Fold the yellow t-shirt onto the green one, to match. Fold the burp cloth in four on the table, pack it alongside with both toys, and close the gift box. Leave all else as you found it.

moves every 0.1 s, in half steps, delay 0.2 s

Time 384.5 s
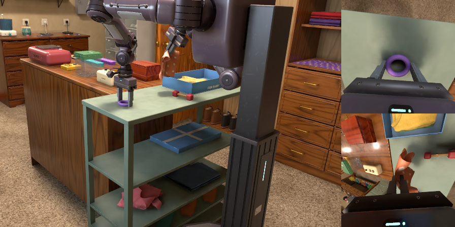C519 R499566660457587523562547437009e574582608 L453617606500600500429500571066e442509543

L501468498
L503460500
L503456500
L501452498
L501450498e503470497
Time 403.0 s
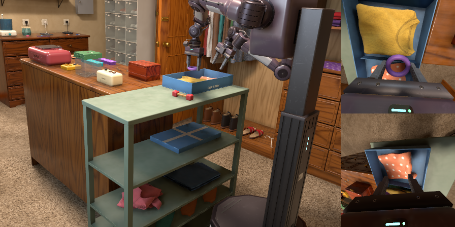C519 R576591728464592516566537434054e660583683 L539595718501600501429500571066e536498647

R548504512506500505500 L532500530507500495500
R548502512506500505500 L530500529507500495500
R545502513505500504500 L530500529505500494500
R545502513505500504500 L529500531505500494500
R546504514506500505500 L528502529507500495500
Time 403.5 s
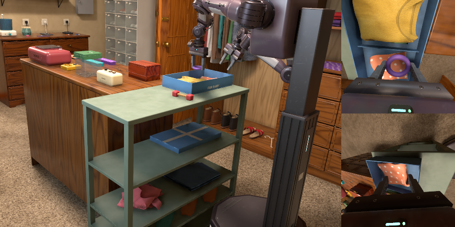C519 R588591732460590520564542436054e666585672 L547595727505600505429500571066e541501651

R548504512506500505500 L526506522507500495500
R548502512505502504500 L520514517504500495500
R546502511505502504500e479494469 L515522513503500497500
R536502510505500504500e483496483 L510532506
R523502507 L506536502
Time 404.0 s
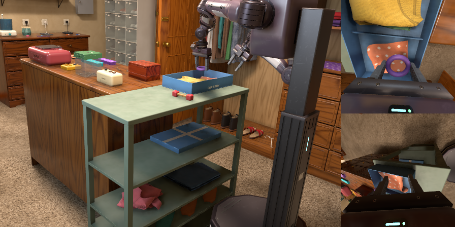C519 R601593736456587523562548438054e663584656 L554598734510599509429500571066e547505655

R510500501 L503540500
R503498497 L503540500
L504540498
L504540498
L501530498
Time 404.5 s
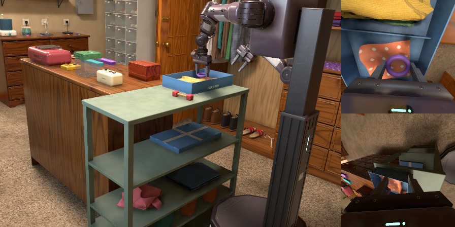C519 R605593738455586525561550439054e660583653 L555609736510599509429500571066e552513657

L501518496500500500510e514512502
L501508496
L501502496502500501512
hold
hold
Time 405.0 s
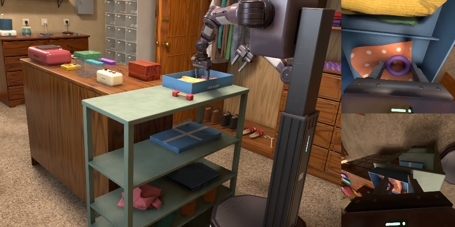C519 R605593738455586525561550439054e660583653 L556615736510599509429500571077e556518658

L500496494
L500492494
L500480494
L500466494
L501454496
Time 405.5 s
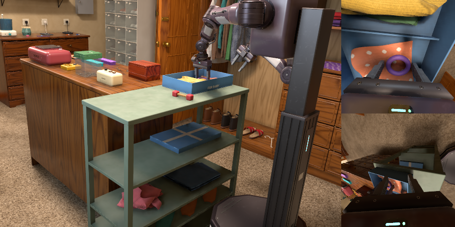C519 R605593738455586525561550439054e660583653 L556614736510599510429500571078e555517658

L500446494500500500492
L491438486
L483436477
R500498497 L486458480
L496484489
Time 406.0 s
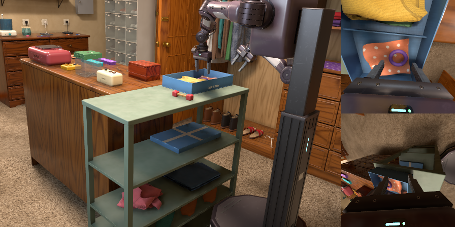C519 R605593738455586525561550439054e660583653 L554600735509599510429499571070e550508656

L501498496
hold
hold
hold
hold
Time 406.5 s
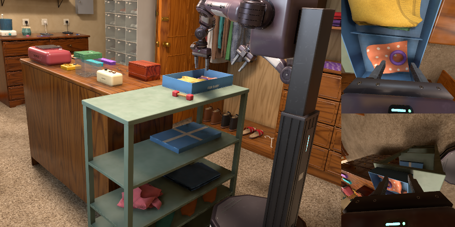C519 R605593738455586525561550439054e660583653 L553597734509599510429500571070e546504654

hold
hold
R498498496 L500498494
hold
L498498496
hold
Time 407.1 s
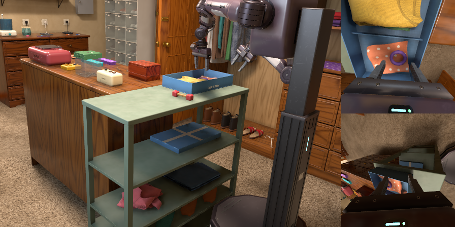C519 R605593737455586525561550439054e660583653 L553597733509599510429500571070e546504654

hold
L512500489500500500491
L523502483500500500475
L531502477501500498500
L538502472501500498460
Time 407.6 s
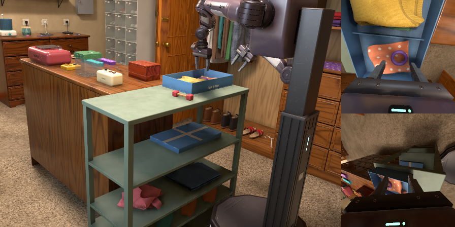C519 R605593737455586525561550439054e660583653 L555597732509599510429500571070e545504654

L541502472501500498467e485492490
L542504473501500498465
L543504471
L543504471500500500482
L542508473
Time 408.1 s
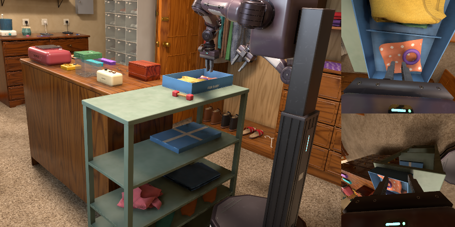C519 R605593737455586525561550439054e660583653 L565598726510599511429500571012e540503650

L538514475
L535520478
L533528481501500498500
L524536484
L515540489
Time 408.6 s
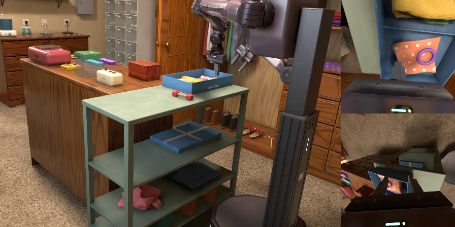C519 R605593737455586525561550439054e660583653 L576603720510599511429500571000e539505650

L508544494
L503544497
L500534497500500500500
L500522497e509508505
L495510493
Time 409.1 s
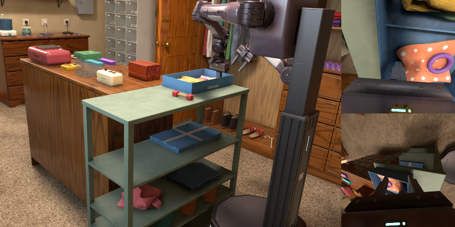C519 R605593737455586525561550439054e660583653 L579615718511599511429500571000e540512651

L492502491
L486500485
L482500481
L480500477
L480500477
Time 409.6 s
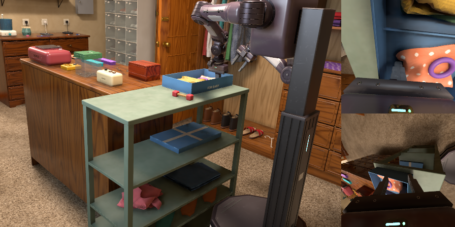C519 R605593737455586525561550439054e660583653 L577617717511599511429500571000e540513650

L480500477
L480500477
L480500477
L480498477
L482496479
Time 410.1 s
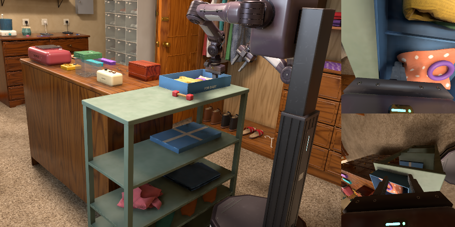C519 R605593737455586525561550439054e660583653 L572617711511599511429500571000e534512646

L485494481
L488492484
L489490485
L495484485
L502476486
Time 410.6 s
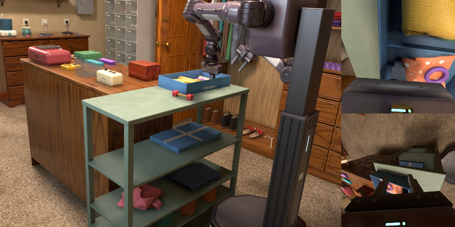C519 R605593737455586525561550439054e660583653 L567616707511599511429500571000e529511642

L505466486e495474493
L506456487
L502448486
L498444485
L490446484
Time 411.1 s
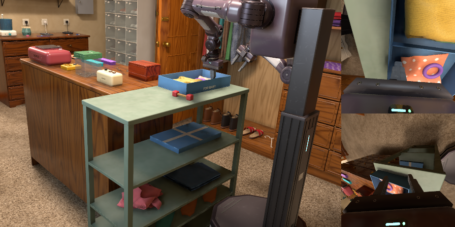C519 R605593737455586525561550439054e660583653 L568607703511599511429500571000e527505639

L486452483
L492470488
hold
hold
hold
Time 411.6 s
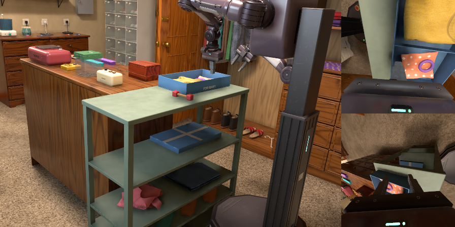C519 R605593737455586525561550439054e660583653 L565595700511599511429500571000e523498633

hold
hold
L501500498
hold
L500498500
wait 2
L495498488500508500510
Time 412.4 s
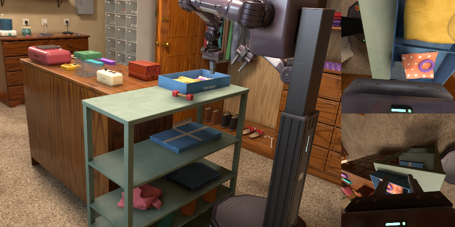C519 R605593737455586525561550439054e660583653 L565596701511599511429500571000e523498633

L487498478500516500508
L481496470500522500500
L476496463499528502511
L475496459500532503500e487480473
L475496459502532501509e488478471
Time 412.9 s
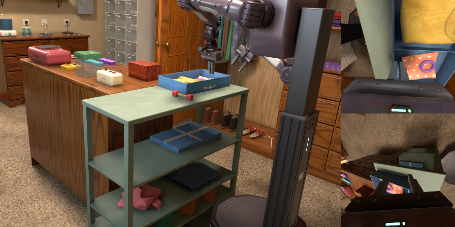C519 R605593737455586525561550439054e660583653 L563595697512599510437500578010e521497630

L473494461500532500500
L473496461499532502513
L475496462499532502500
L476496461499532502504
L473496461499530502500
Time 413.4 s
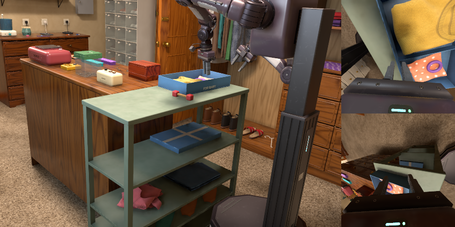C519 R605593737455586525561550439054e660583653 L555594686513599506464499593019e517492622

L473496461499530502505
L473496461499532502500
L473496461500532500503
L472496459502532501500
L469500457500532503500
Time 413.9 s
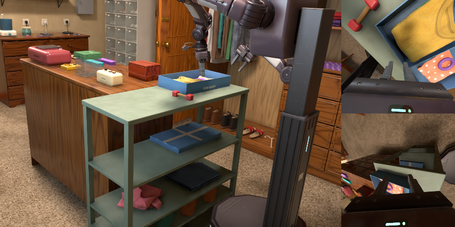C519 R605593737455586525561550439054e660583653 L547594676513599501494500600028e515489614

L466502454499532502500e491500465
L464504453500530500505e487510460
L463506452502530501500e486520456
L461506450500532503500e485522453
L461506450499532502500e488524455
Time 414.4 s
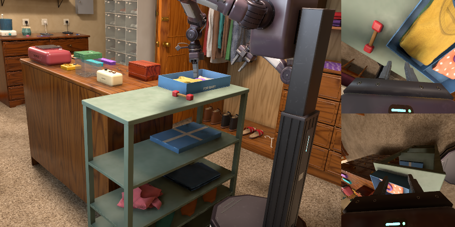C519 R605593737455586525561550439054e660583653 L538594664512599497524500597036e512488603

L463506452499532502505e491514455
L464506453502532501500
L463508454502530501500
L469522460499526502500e495522472
L477536469499518502500e493534481
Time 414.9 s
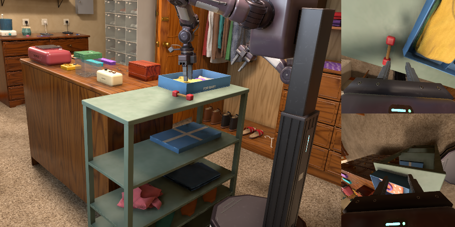C519 R605593737455586525561550439054e660583653 L527596651510599495552499585041e509492590

R501500498 L488540484500510500500
L497534495
L501520498e498518506
hold
hold
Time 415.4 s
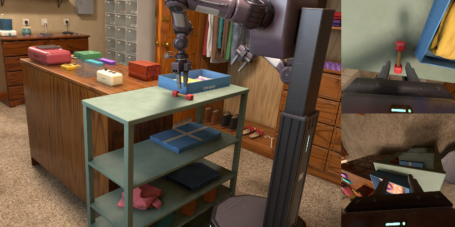C519 R604593737455586525561550439054e660583653 L521605644509599493564499576041e508498585

hold
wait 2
L504498501
L504496501
L504496501
hold
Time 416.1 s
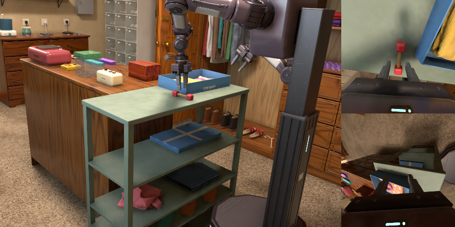C519 R605593737455586525561550439054e661584653 L521606644509599493564500577041e508500585

hold
hold
L503510500
L506520500500500500497
L506528500
L503530500
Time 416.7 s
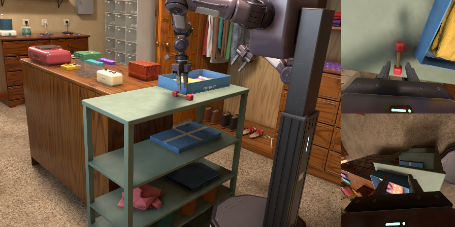C519 R605593737455586525561550439054e661584653 L521606645509599493564500577041e508500586

L503530500e498526509
L503528500e498520509
L501522498502500501494e499512507
R503500500 L501514498500500503484
L504506498
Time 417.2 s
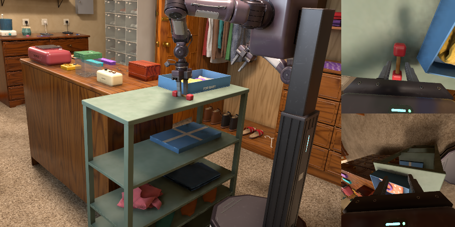C519 R605593737455586525561550439054e660583653 L521615645509599493564500577038e507505588

L503502500
hold
L503498500500500500488
hold
hold
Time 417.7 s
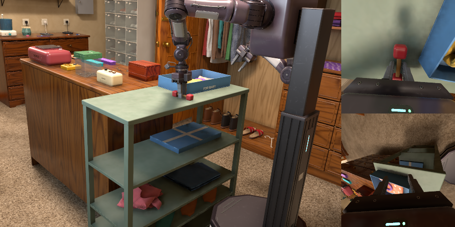C519 R605593737455586525561550439054e660583653 L521617644508599493564500577022e507506589

hold
L503498500500500500494
L503498500500500500494
L501498498500500500495
hold
